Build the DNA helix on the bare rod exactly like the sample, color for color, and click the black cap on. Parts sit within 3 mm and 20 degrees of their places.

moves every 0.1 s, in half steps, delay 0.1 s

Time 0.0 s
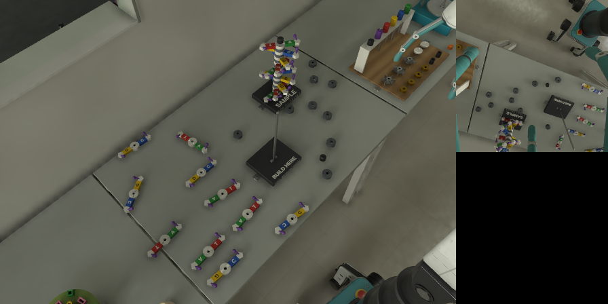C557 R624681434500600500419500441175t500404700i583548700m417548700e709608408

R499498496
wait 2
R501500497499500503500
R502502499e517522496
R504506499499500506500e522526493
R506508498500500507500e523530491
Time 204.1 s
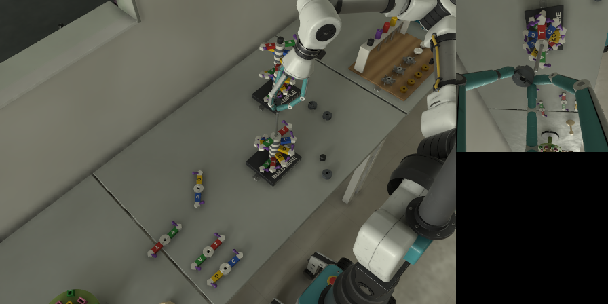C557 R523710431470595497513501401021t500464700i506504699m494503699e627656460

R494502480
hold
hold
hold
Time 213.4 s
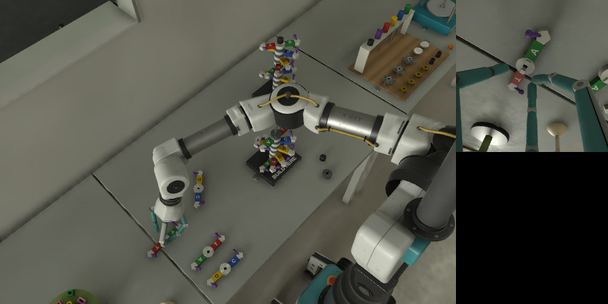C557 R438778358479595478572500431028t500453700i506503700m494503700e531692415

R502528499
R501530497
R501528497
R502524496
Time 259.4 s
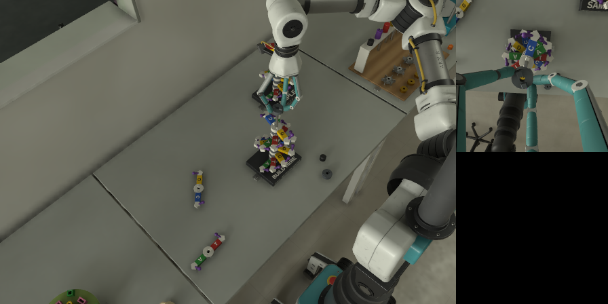C557 R528714434502600495596500529021t500464700i506503700m494503700e611657461

R501520497
R499526496
R499538496
R499550496
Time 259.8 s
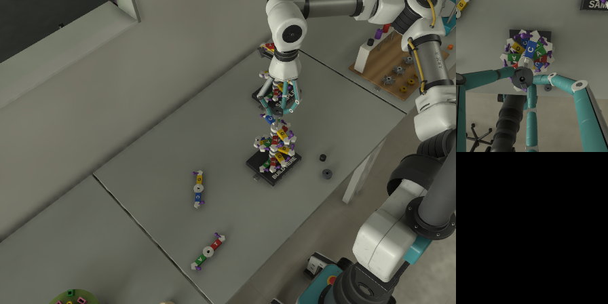C557 R528718434502600495596500529021t500464700i506503700m494503700e611659461

R501558497e506524505
R501558497e505520504
R501548497e508518504
R501538497
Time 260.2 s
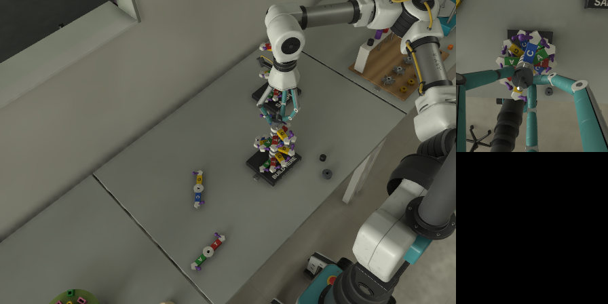C557 R528727434502600495596500529021t500464700i506503700m494504700e611662462

R501526497
R501518497
hold
hold
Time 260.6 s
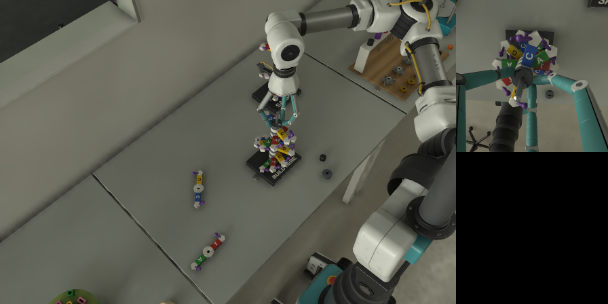C557 R528732434502600495596500529021t500464700i506503700m494504700e611664463

hold
hold
Rt500486500i500500499m502499500
Rt500482500i500500498
Rt500481500i500500498m503499500
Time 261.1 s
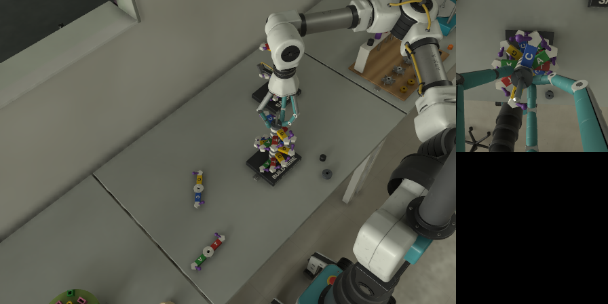C557 R528732434502600495596500529026t500456700i506503700m494503700e612664463

Rt500498500i499500498m503499499
Rt500507500i499500500
Rt500509500m502498498
Rt500505500i499499501
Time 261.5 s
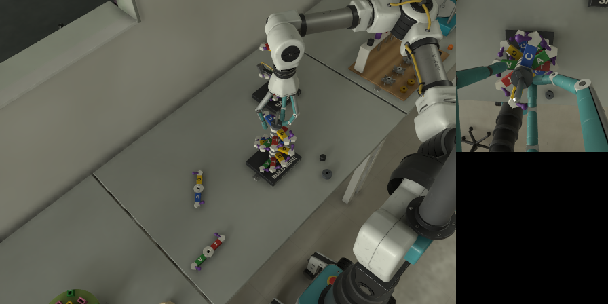C557 R528732434502600495596500529029t500451700i507504699m495504700e612664463

Rm501498498
Rt500501500
Ri499500500m500497499
Rm500497501
hold
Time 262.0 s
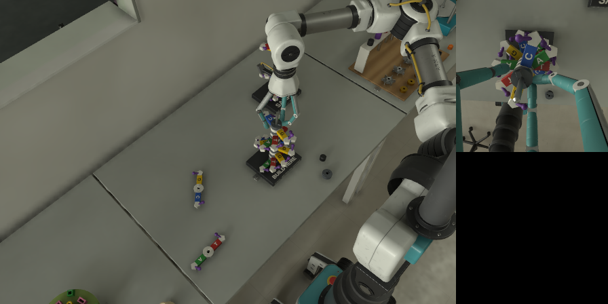C557 R528732434502600495596500529027t500454700i506503700m495503698e612664463

Rm501497502
hold
Rm501498500
R503498498m502498498
R506494498m501499497
